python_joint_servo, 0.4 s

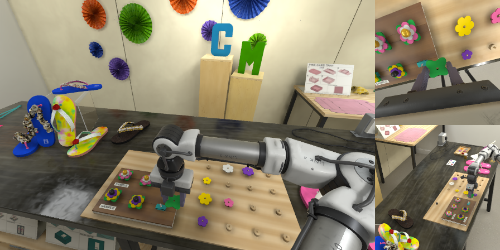R joints 37 104 -80 132 -73 89 89, 538 177 87, -1 -1 -100, 11 -99 1, 44. Torso joints 641. Base. Camera 254 30 554, 80 29 -53, 34 -94 0
arm.servo_j([0.651, 1.807, -1.397, 2.295, -1.272, 1.548, 1.555])
arm.gripper.move(0.044)
torso.move(0.641)
base.move(0.000, 0.000, 0.000)

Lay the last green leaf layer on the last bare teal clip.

arm.servo_j([0.500, 1.803, -1.460, 2.242, -1.321, 1.517, 1.549])
arm.gripper.move(0.036)
